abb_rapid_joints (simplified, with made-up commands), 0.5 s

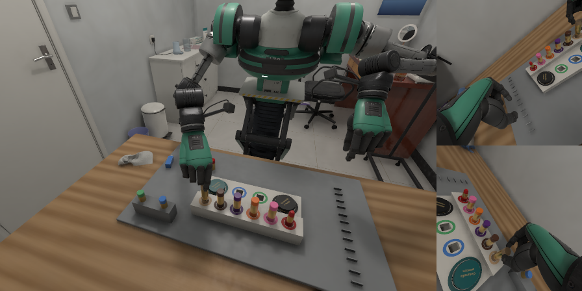R joints 43 23 -31 92 37 -72 1, 592 -103 906, 5 2 -100, 86 50 6, 7, tips 15 32 124, 15 63 126, 7 44 65, -10 42 59, -21 41 53. L joints 37 76 -35 136 51 -75 56, 426 243 971, -1 -1 -100, -100 -1 1, 15, tips 15 -26 125, 16 -68 126, 6 -43 74, -10 -40 66, -21 -39 60. Torso joints 274. Base. Camera 928 51 1292, -77 -26 -59, -32 95 0
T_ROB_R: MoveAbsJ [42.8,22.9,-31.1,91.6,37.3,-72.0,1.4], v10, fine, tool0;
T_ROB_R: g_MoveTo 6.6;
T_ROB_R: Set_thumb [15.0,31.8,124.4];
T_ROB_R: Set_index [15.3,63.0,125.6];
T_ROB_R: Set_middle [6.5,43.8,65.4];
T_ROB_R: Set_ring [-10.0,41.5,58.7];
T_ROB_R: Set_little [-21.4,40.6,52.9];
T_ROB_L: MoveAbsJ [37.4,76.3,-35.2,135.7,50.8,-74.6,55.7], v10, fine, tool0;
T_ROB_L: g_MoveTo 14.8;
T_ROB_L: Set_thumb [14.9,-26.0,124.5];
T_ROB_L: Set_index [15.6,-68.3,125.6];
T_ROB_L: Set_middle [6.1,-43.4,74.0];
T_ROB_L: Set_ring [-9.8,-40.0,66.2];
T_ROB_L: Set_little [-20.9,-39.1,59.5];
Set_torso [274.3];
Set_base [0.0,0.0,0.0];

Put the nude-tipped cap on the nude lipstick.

T_ROB_R: MoveAbsJ [41.6,22.9,-31.4,91.0,36.8,-70.4,1.1], v30, fine, tool0;
T_ROB_R: g_MoveTo 0.0;
T_ROB_R: Set_thumb [15.2,36.2,123.4];
T_ROB_R: Set_index [15.9,58.4,124.5];
T_ROB_R: Set_middle [6.5,43.9,65.7];
T_ROB_R: Set_ring [-10.1,41.5,58.8];
T_ROB_R: Set_little [-21.1,40.6,52.9];
T_ROB_L: Set_thumb [15.1,-25.9,124.5];
T_ROB_L: Set_index [15.5,-68.0,125.5];
T_ROB_L: Set_middle [6.0,-43.3,74.0];
T_ROB_L: Set_ring [-9.9,-40.1,65.5];
T_ROB_L: Set_little [-20.7,-39.1,59.7];
